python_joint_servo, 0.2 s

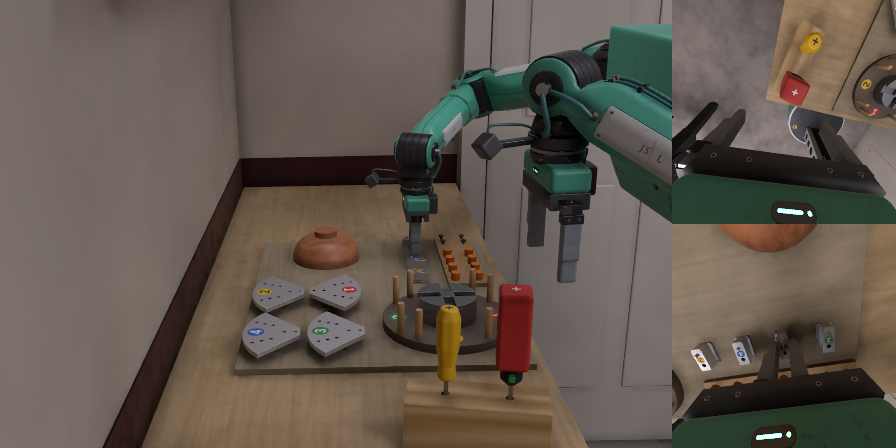R joints 67 56 -86 116 -108 82 -115, 490 -257 39, 1 0 -100, -7 -100 0, 16. L joints 48 74 -25 123 93 -115 43, 430 417 277, 0 0 -100, 0 -100 0, 110. Torso joints 695. Base. Camera 743 1322 635, -5 -95 -32, -100 6 -2
right.servo_j([1.177, 0.976, -1.503, 2.033, -1.893, 1.431, -2.002])
right.gripper.move(0.016)
left.servo_j([0.831, 1.291, -0.445, 2.145, 1.631, -2.011, 0.759])
left.gripper.move(0.110)
torso.move(0.695)
base.move(0.000, 0.000, 0.000)

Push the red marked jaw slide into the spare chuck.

right.servo_j([1.191, 0.979, -1.494, 2.044, -1.877, 1.448, -1.999])
right.gripper.move(0.000)
left.servo_j([0.830, 1.292, -0.444, 2.146, 1.631, -2.010, 0.759])
